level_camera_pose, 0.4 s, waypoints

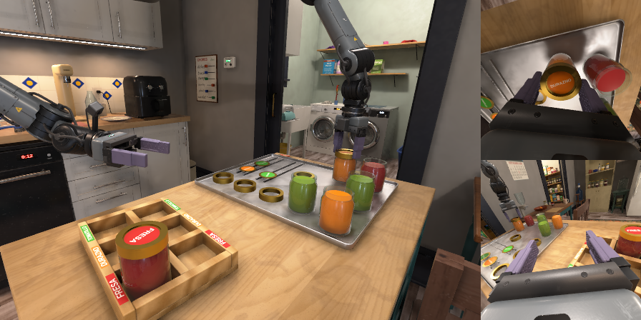R -196 157 546, 98 10 -18, -18 0 -98, 94. L 366 221 814, 0 100 0, 42 0 -91, 72. Base. Camera 330, 0 30 95, 100 -1 0
R451539386598510482482500402094 L592555453500600500542500409072 B500500500

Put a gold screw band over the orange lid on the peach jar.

L591556454500600500459500409060
